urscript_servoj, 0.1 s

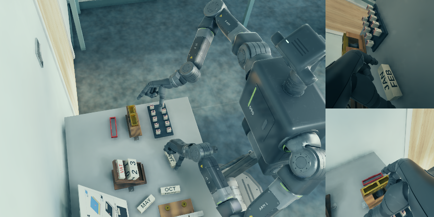R joints 8 81 -43 136 -2 -54 145, 392 -293 184, 51 49 -71, 70 -71 1, 67, tips 15 -9 124, 15 102 125, 6 43 74, -10 40 66, -22 39 59. L joints 33 17 -78 106 12 -58 -3, 335 -92 34, 42 7 -90, -16 99 0, 68, tips 15 10 124, 15 -103 124, 7 -43 74, -10 -40 66, -22 -39 60. Torso joints 387. Base. Camera 562 520 1354, -16 -54 -82, -97 23 3
servoj([0.1330, 1.4146, -0.7426, 2.3767, -0.0330, -0.9479, 2.5232]) # right
rq_move(77) # right
set_thumb([0.015, -0.009, 0.124]) # right
set_index([0.015, 0.102, 0.125]) # right
set_middle([0.006, 0.043, 0.074]) # right
set_ring([-0.010, 0.040, 0.066]) # right
set_little([-0.022, 0.039, 0.059]) # right
servoj([0.5774, 0.2888, -1.3686, 1.8498, 0.2137, -1.0179, -0.0561]) # left
rq_move(75) # left
set_thumb([0.015, 0.010, 0.124]) # left
set_index([0.015, -0.103, 0.124]) # left
set_middle([0.007, -0.043, 0.074]) # left
set_ring([-0.010, -0.040, 0.066]) # left
set_little([-0.022, -0.039, 0.060]) # left
set_torso([0.387])
set_base([0.000, 0.000, 0.0000])

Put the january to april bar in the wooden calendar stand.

rq_move(76) # right
set_thumb([0.015, -0.010, 0.124]) # right
set_index([0.015, 0.103, 0.125]) # right
set_ring([-0.010, 0.040, 0.065]) # right
set_little([-0.021, 0.039, 0.060]) # right
servoj([0.5699, 0.2876, -1.3714, 1.8184, 0.2070, -0.9856, -0.0605]) # left
rq_move(74) # left
set_little([-0.021, -0.039, 0.059]) # left
set_base([0.000, 0.000, 0.0001])
